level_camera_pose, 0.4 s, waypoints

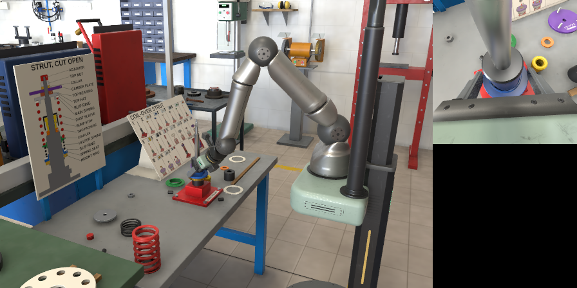R -79 650 1475, -50 70 51, 71 0 70, 82. Base. Camera 1483, 0 34 94, 100 1 0
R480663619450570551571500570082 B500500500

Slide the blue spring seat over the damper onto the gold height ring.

R480663619450571550571500571095
